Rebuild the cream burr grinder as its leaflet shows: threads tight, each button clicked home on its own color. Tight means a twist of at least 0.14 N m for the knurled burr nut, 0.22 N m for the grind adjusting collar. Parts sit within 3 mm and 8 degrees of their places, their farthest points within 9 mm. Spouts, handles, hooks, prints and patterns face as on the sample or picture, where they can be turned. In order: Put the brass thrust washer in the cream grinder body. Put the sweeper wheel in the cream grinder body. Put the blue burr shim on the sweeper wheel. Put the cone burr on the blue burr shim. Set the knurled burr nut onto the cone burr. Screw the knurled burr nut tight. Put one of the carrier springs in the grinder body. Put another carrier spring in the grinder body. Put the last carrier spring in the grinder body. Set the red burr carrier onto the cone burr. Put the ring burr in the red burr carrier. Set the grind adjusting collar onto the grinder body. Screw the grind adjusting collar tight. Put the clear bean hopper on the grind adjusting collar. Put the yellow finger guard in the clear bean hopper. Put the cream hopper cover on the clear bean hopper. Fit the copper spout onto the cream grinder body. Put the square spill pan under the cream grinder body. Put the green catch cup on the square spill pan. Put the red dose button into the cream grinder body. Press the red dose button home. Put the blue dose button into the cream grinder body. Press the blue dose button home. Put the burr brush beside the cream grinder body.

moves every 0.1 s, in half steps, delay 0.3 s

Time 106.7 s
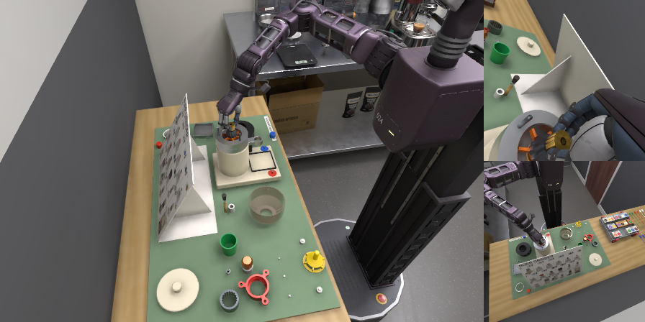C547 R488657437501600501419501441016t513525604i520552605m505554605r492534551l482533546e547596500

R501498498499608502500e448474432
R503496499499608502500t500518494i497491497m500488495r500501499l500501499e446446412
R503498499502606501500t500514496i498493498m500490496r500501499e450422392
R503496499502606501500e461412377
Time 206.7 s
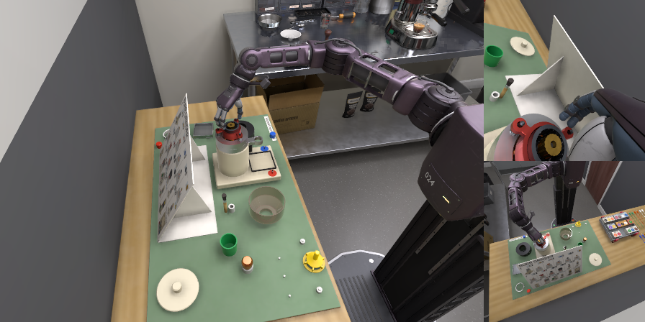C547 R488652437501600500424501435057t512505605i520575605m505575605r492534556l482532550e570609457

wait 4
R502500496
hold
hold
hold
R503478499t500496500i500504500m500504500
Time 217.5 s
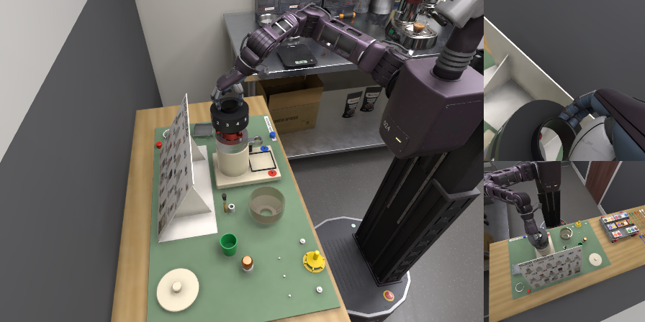C547 R488636437499600500402499481052t512506605i520571605m505572605r492535547l482535543e551597496

R503500497500502500500
R503504497503504499500
R505508498503506499500
R506508496502508501500
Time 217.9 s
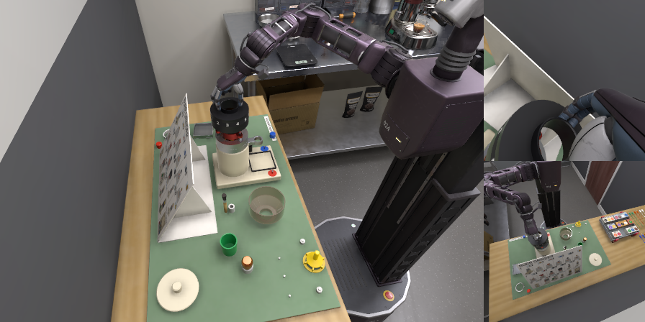C547 R488636437499600500402499482052t512506605i520571605m505572605r492535547l482535543e551597496

R504510495
R503510497500504500500t503531494r499501500
R503510499
R503510499
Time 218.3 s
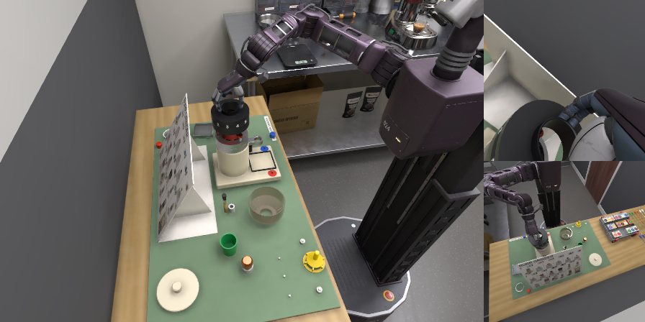C547 R488639437500600501401500486052t512506605i520571605m505572605r492535547l482535543e550598495

R503510497
R503510497
R503510497
R503510499
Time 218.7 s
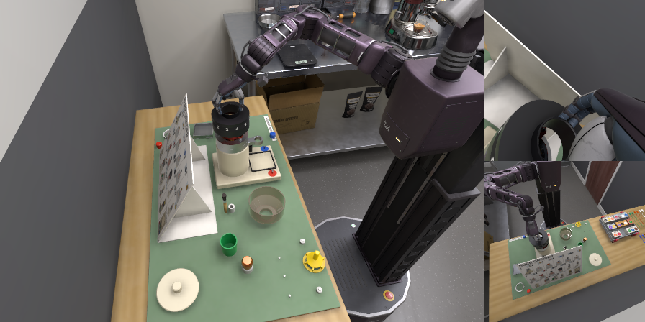C547 R488641437500600501401500487052t513506605i520571605m505572605r491536547l482535543e550599496

R503510499
R503510499
R503508499
R503508499
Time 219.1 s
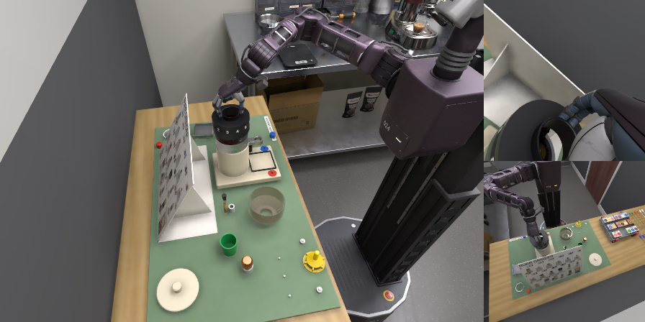C547 R488644437500600501401500487052t513506605i520571605m505572605r491536547l482535543e550600496

R503510497
R503510497
R503510499
R503510499
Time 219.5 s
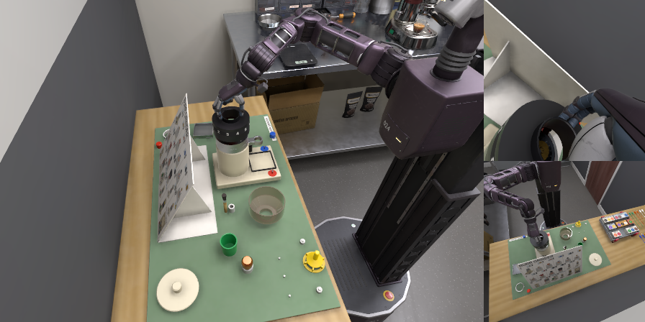C547 R488646437500600500401500487052t513506605i520571605m505572605r491536547l482535543e550601496

R503510499
R503510497
R501510498
R501510498
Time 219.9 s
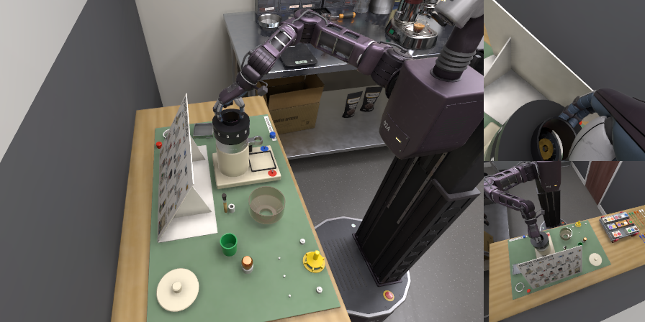C547 R488649437500600501401500487052t513506605i520571605m505572605r491536547l482535543e550602496

R503508499
R503504497
hold
R503498499
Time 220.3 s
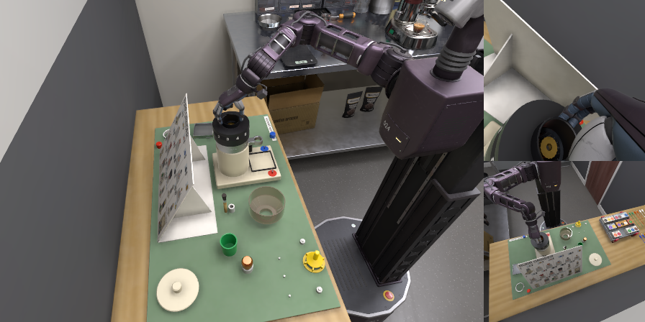C547 R488651437500600500401500487052t513506605i520571605m505572605r491536547l482535543e549603496

hold
R503498497
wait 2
Rt501531494
hold
R504498500500510500500
R504498500500524500500
R505498498500552500500e482478471
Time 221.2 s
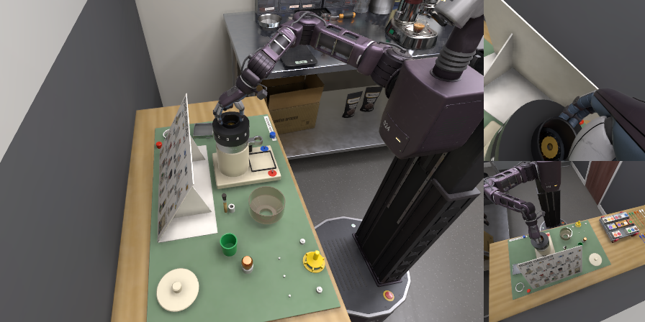C547 R488651437500600501401500487052t513506605i520571605m505572605r491536547l482535543e549603496

R505500498500580500500e472444443
R505500498500598500500e468420417
R505498498502604501500e471406394
R504498500502606501500
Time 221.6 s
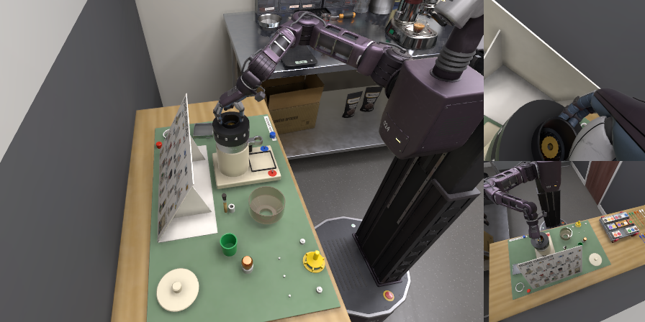C547 R488651437501600500401501511052t511507605i520571605m505572605r491536547l482535543e546598490

R504498500502600501500
R504496500501570503500e496450407
hold
R504496500500508500500t504530494
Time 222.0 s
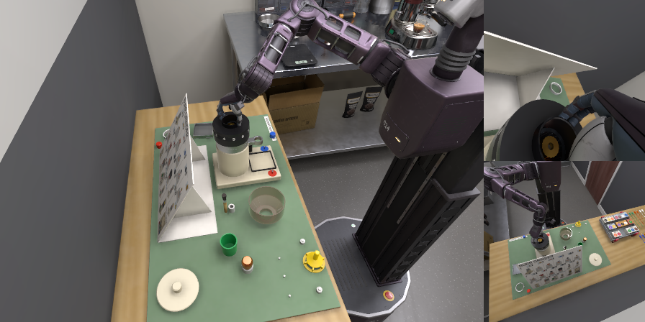C547 R488651437501600500431501573052t512507605i521572605m506572605r491536547l482535543e541582469

hold
R505496498
R505498498502498501500t501517499i499491500m499490499
R503496497502496501500t499502500i500499500m500499500e503492497
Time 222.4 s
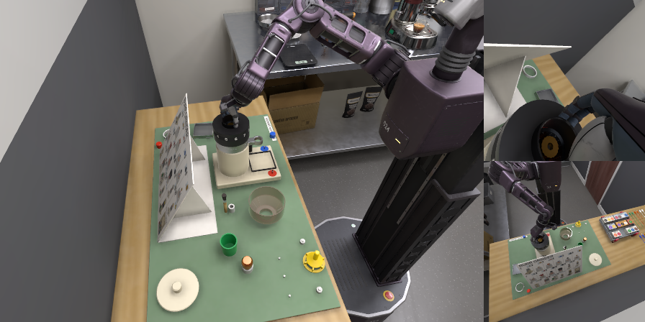C547 R488651437500600500449500586052t513507605i521572605m506572605r491536547l482535543e542579463

R503496497500476500500t499498500i500502500m500502500e509486508
R503496497500440500500t499496500i500504500m500504500
R503498497500410500500t499494500i500504500m500505500r500500501l500500501e524504582
R503498497500396500500t499496500i500504500m500504500e523540614
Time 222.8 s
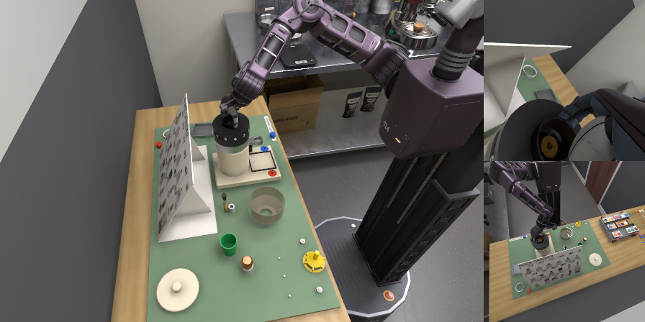C547 R488651437500600500447500585055t514506605i521573605m505573605r491536547l482535543e542577463

R503500499498396499500t499499500i499500500m500501500r500498505l500498504e522576627
R501500503500396500500t500502500m500498500r500499503l500499503e527584616
R501500503500396500500m500498500r501498504l501498503
R503500499500394500500r501498503l501499502
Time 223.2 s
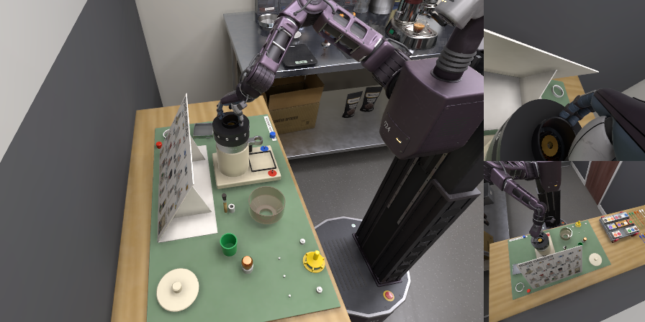C547 R489651436501600500408500539065t513500605i521578605m505578605r491536548l481535544e547584483

R502498496498398499500r500499503l501499502
R501498498498402499500
R500498500498404499500l500500501
R500500500500402500500r500501501
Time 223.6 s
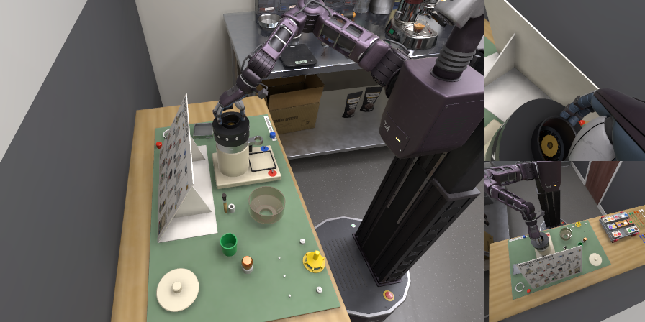C547 R489651437501600501405501468062t513502605i520576605m505576605r492533553l482532548e552594496

R501500498500398500500l500501501
R502500494500396500500
R504500495497402501500r500500501
R504498495497438501500
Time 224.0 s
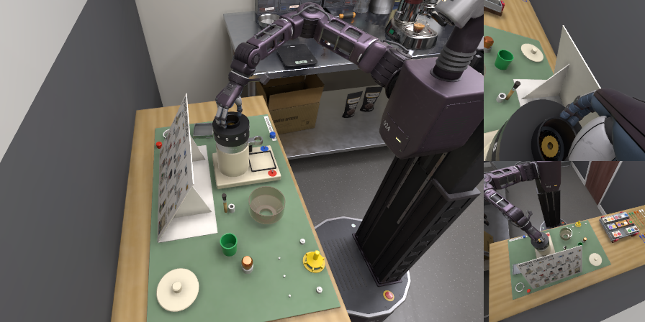C547 R488651437501600501445501416061t513502605i520576605m505576605r492533555l482532549e550601496

R503498497500476500500
R504498500502496501500
hold
Ri500499500m500499500
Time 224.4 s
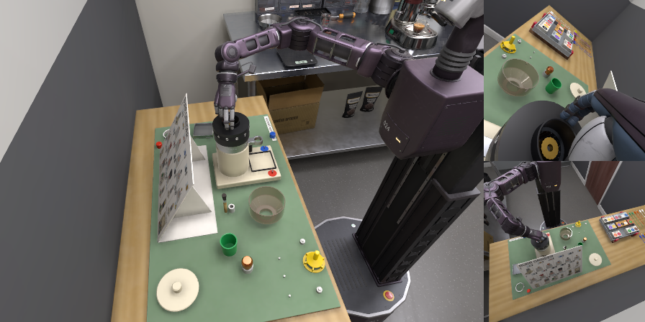C547 R488651437500600499496500400061t513502605i520576605m505576605r492534556l482533550e545606490

Rt500504500i500495500m500495500
R501500498500502500500
Ri500495500m500495500
R503498499500504500500t500499500i500495500m500500499
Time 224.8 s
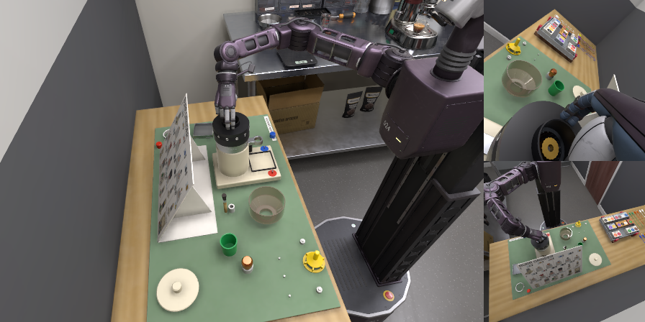C547 R489651437500600500497500400061t513502605i520576605m505576605r492534556l482533550e545606490

Rt500507500i500497500m500496499r500500499
R503498499502506501500t501520499i499492500m500491499r500500498l500500498
R503498499500512500500t502531496i499486499m500486498r500500497
R503498499500522500500t502531495i499485499m500485498l501500498e510488513
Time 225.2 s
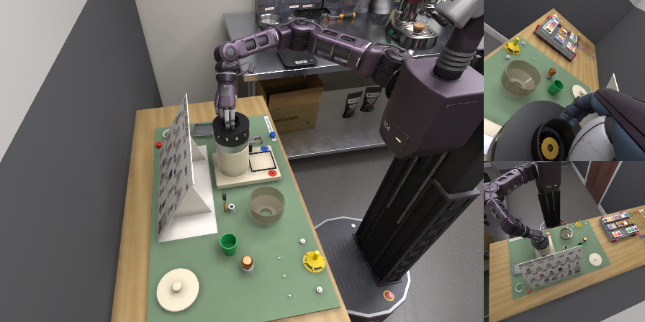C547 R488651437500600500495500400056t513503605i520571605m505573605r492534556l482533550e545606491

R501498498500548500500t502531494i499484498m500484497r500500498l501501498
R500500500502580501500r500500498
R502500501501600503500t503530494r500500498l500500498
R502498501499600502500r500500498l500500498e528456521
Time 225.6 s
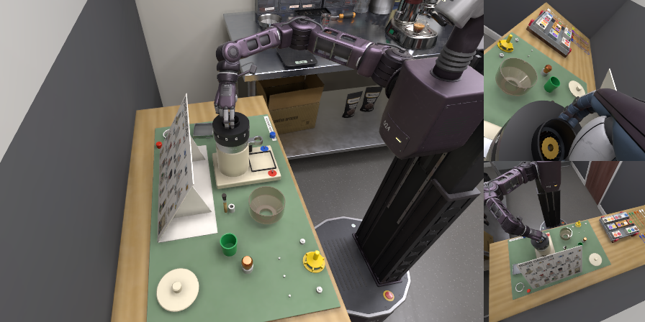C547 R488651437501600500484500401052t512506605i520571606m506572605r492534553l482533548e547604493

R503498499499598502500e517462507
R503500499500596500500m499483496r500500498l500500498e500488496
R503498499500600500500
R503498499502606501500
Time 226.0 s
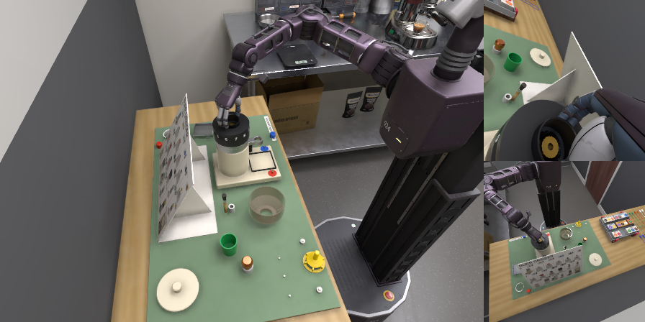C547 R488651437500600500422500438052t513507605i521571605m506572605r492534550l482534545e553597498

R503498499502612501500r500501499l500501499e463476443
R503498499502618501500e459452417
R504498500502620501500e464426391
R504498500502618501500e471418370
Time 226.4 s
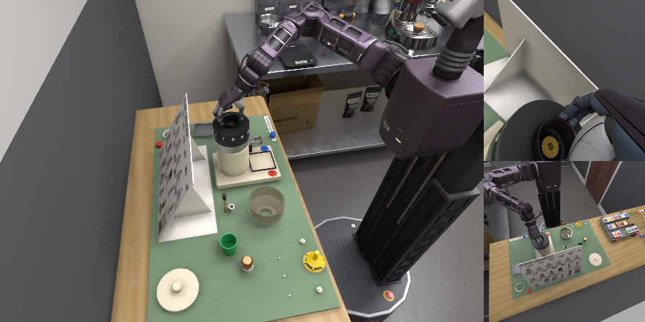C547 R488651437501600500400501494052t514507605i521571605m506572605r492534549l482534544e549594492

R504498500502616501500r499501499e479428361
R504496500502586501500e489454393
R505496498502544501500
hold
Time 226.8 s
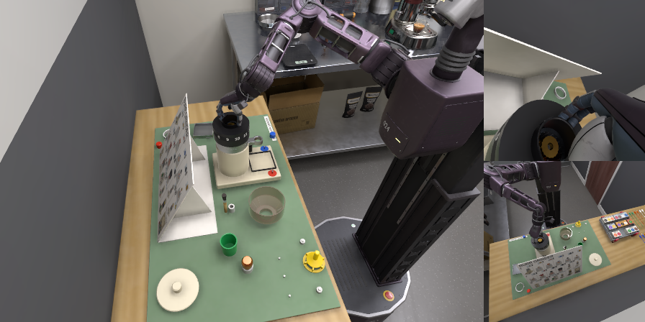C547 R488651437500600500427501568052t514507605i521571605m506572605r492534548l482535543e542580468

hold
hold
R505496498500496500500t500520498i498489499m500489498
R505496498500486500500t500505500i500497500m500497500
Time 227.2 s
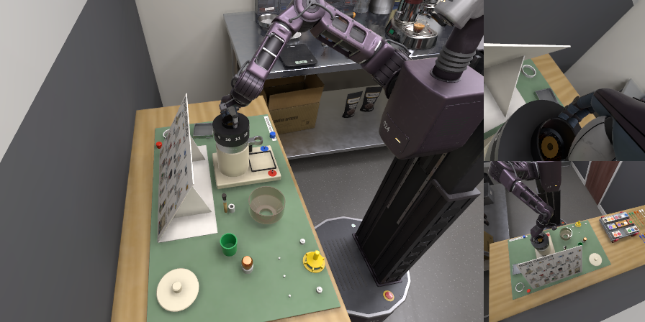C547 R488651437500600500450500587052t515507605i521571605m506572605r491535547l482535543e542577461

R505496498500454500500t500498500i500501500m500501500
R503498497501420498500t499497500i500503500m500504500
R504498495501400498500t499494500i500505500m500505500r500500501l500500501e521526598
R504500495500394500500t498496500i500505500m500505500r500498502e522562622
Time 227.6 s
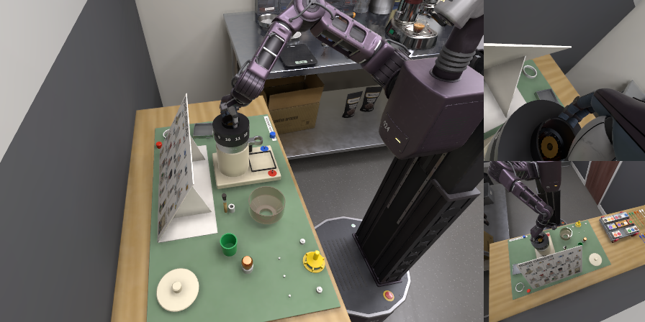C547 R488651437500600500444500583054t516506605i521572605m506572605r491535547l482535543e543577465

R503500499500396500500t498499500r500499505l500498504e525580619
R500500500500396500500i499500500m500501500r500500504l500499503e530578602
R502500501500394500500t499502500i499498500m500498500r500500503l501498503
R503500499498396499500l501499502
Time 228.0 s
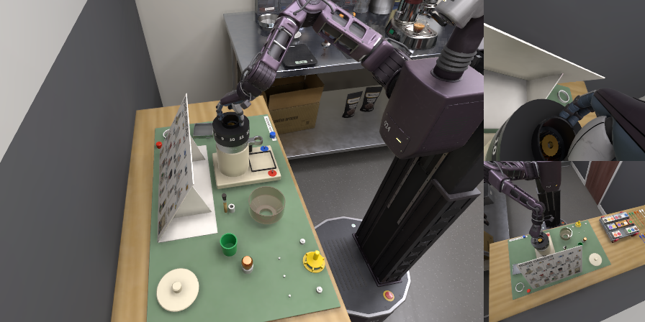C547 R489651436501600500405500530065t514500605i521578605m506578605r491534549l481535544e547586485

R503498499498400499500r500500502l501499502
R501498498498404499500
R499498497500404500500r500500502l500500501e491546505
R501500498500400500500
